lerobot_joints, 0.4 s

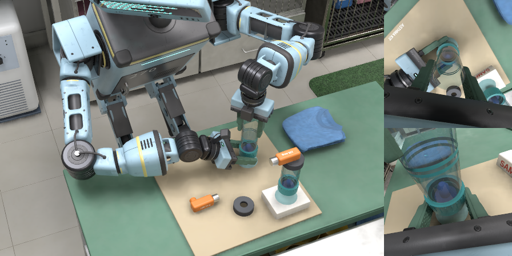R joints 103 25 -79 103 -105 30 -6, 526 109 38, 19 89 -42, 98 -21 1, 53. L joints 135 26 -80 94 -81 104 -165, 526 104 147, 0 1 -100, 82 58 1, 49. Torso joints 268. Base. Camera 1535 -617 1446, -61 32 -73, 46 89 1
{"right_j1.pos": 102.6, "right_j2.pos": 24.7, "right_j3.pos": -79.1, "right_j4.pos": 102.5, "right_j5.pos": -104.9, "right_j6.pos": 30.1, "right_j7.pos": -6.4, "right_grip.pos": 49, "left_j1.pos": 134.8, "left_j2.pos": 26.0, "left_j3.pos": -80.1, "left_j4.pos": 93.8, "left_j5.pos": -80.9, "left_j6.pos": 103.7, "left_j7.pos": -165.1, "left_grip.pos": 45, "t1.pos": 268.4, "forward.pos": 0.0, "left.pos": 0.0, "turn_left.pos": 0.0}

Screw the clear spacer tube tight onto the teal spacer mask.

{"right_j1.pos": 102.9, "right_j2.pos": 24.6, "right_j3.pos": -79.2, "right_j4.pos": 102.1, "right_j5.pos": -102.4, "right_j6.pos": 30.2, "right_j7.pos": -8.9, "right_grip.pos": 71, "left_j1.pos": 134.6, "left_j2.pos": 26.0, "left_j3.pos": -80.3, "left_j4.pos": 94.2, "left_j5.pos": -81.3, "left_j6.pos": 103.7, "left_j7.pos": -166.5, "left_grip.pos": 62, "t1.pos": 268.3, "forward.pos": 0.0, "left.pos": 0.0, "turn_left.pos": 0.0}
